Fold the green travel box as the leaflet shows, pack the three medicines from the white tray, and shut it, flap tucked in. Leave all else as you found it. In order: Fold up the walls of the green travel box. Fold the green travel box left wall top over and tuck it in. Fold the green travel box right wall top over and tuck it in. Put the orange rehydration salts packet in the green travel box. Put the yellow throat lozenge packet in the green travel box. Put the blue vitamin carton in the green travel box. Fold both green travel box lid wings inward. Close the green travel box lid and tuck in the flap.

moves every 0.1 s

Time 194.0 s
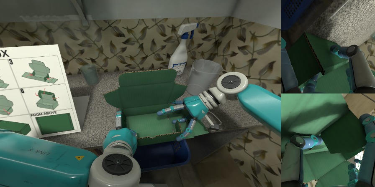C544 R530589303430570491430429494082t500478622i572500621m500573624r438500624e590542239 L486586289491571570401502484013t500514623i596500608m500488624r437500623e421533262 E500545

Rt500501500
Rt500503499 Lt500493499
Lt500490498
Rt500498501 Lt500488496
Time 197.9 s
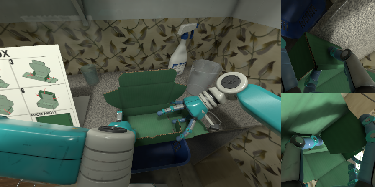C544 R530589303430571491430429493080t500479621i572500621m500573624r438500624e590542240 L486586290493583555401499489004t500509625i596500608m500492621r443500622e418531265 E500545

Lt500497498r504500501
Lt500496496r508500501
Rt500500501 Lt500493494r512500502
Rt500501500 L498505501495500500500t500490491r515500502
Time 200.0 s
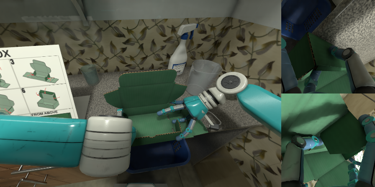C544 R530589303430571492430429493080t500480622i570500621m500573624r437500624e590542240 L487587290495588548401501487004t500511625i596500608m500494620r433500619e417531266 E500545

Lt500485492
L496515502492500500500t500481489
Rt500500499 L497511501495500500500t500478487
Rt500502497 L498506500498500500500
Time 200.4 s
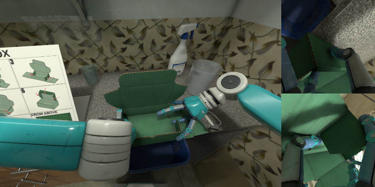C544 R530589303430571491430429493081t500478623i571500621m500573624r437500624e590542240 L486587290495587549401502487003t500510624i596500608m500493620r433500620e417531265 E500545

L498505500502501501500t500496499
Rt500498501 L499505500505501501500t500495498r516500504
Rr515500502 L499504499508501501500t500492496r512500503
L498504499509501502500t500488494r510500503e502501499
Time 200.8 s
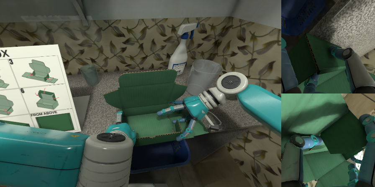C544 R530589303430570491430429493082t500478622i571500621m500573624r438500624e590542239 L486587290494580560401502488004t500511625i596500608m500493620r440500623e417532264 E500545

L497503499510501502500t500485491m501515491r506499502
Rt500501501 L497502499510501502500t500483489m501515491r503499502
Rt500502500 L497502500506500501500t500480487m502515491r500499501
L498502500502500501500t500496499r500500501
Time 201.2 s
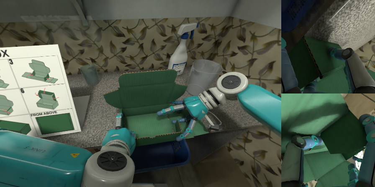C544 R530589303430571491430429493080t500479622i571500621m500573624r438500624e590542239 L486587290494572569401502489004t500508624i596500608m500491620r443500625e419533263 E500545

Rt500498500 Lt500495498
Rt500497501 Lt500493497
Lt500490495m500501498
Rt500499500 Lt500487493m500492500
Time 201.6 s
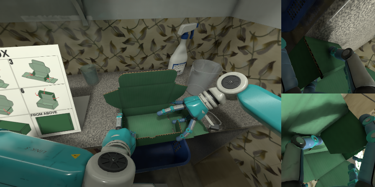C544 R530589303430570491430429493081t500478622i571500621m500573624r438500624e590542239 L486587290493572569401501489005t500509624i596500608m500491620r443500625e419533263 E500545

Rt500500499 Lt500485491
Rt500502498 Lt500485490m500492499
Lt500489492m500492499
Rt500498502 Lt500493495m500495498
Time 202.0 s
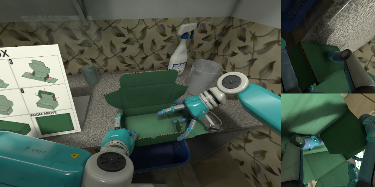C544 R531589303430571491430429493080t500479621i571500621m500573624r438500624e590542239 L485588290493572569401500489007t500502620i596500608m500481620r443500625e419533263 E500545

hold
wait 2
Rt500500499
Rt500501498
hold
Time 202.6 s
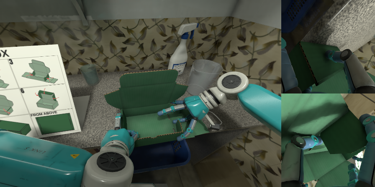C544 R531589303430571491430429493080t500479621i571500621m500573624r438500624e590542239 L485588290493572569401500489011t500502620i596500608m500477619r443500625e419533263 E500545

Rt500498501
L503498500t500501500m500499502r476500493
L503496500t500490493i496500503m500516495r465500487
Rt500499501 L503493499500499500500t500480484i495500504m500530484r473500490
Rt500501500 L503493499500499501500t500476479i495500504m500533478r492500497
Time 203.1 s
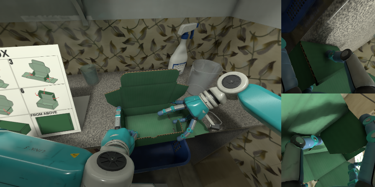C544 R531589303430571491430429493081t500478622i572500621m500573624r438500624e590542239 L485587290492572569401500488004t500501619i593500611m500484618r414500617e419533263 E500545

Rt500502499 L504493499500499501500t500479482i495500504m500525484r504500502
Lt500482487i495500504m500520489r506500503
Rt500498501 L503496499500500500500t500485490i495500504m500516492r506500503
Lt500487492i494500504m500513494r506500503
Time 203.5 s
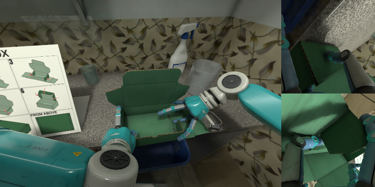C544 R531589303430571491430429493080t500479622i572500621m500573624r438500624e590541239 L485585289490572568401498487003t500501620i588500615m500484619r419500619e420533263 E500545

L503498500t500489493i494500504m500509496
Lt500492495i494500504m500504498r504500502
Rt500500499 Lt500495497i494500503m500501500
Rt500501498i500500501r499500498 Lt500498499i496500502m500496502
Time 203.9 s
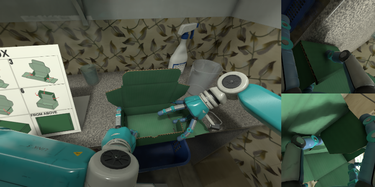C544 R531589303430571491430429493081t500479622i572500621m500573624r438500624e590542239 L485585289490572568401498487005t500502621i582500619m500483620r424500621e420533263 E500545

Rt500502497i500500501r498500497 Lt500499500i499500500m500495502r498500499
Rt500499500i499500500r496500496 Lt500499500i502500499m500495502r495500497
Rt500498502i496500501r499500498 L502498500501500500500t500499500i505500497m500497501r492500496
Rt500497503i493500501r503500500 Lt500499499i507500496m500498500r491500495
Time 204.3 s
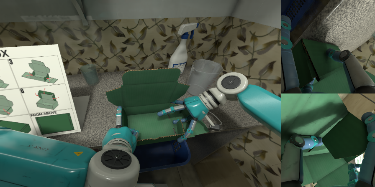C544 R531590303430571491430429493080t500480621i575500620m500573624r433500621e590542239 L486585290490572569401499487014t500504623i581500619m500477622r420500619e420533263 E500545

Ri491500502r507500503 Li507500495m500498500r491500495
Li507500496r493500495
Lt500496498i505500497m500501500r495500496
Ri499500501r505500502 Lt500492496i501500499m500508498r499500499
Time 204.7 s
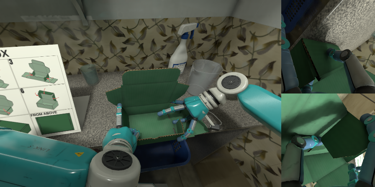C544 R531590303430571491430429493080t500480622i572500620m500573624r434500622e590542239 L486585290490572569401499487017t500505623i590500614m500475622r411500614e421533263 E500545

Rt500498500i499500502r508500503 Lt500489493i498500502m500513495r503500502
Rt500498499i497500504r511500504 Li496500503
Rt500499498i494500505r512500504 Lt500491495i494500504m500508497r505500503
Rt500500497i490500505r515500503 Lt500495498i495500503m500502500r505500503
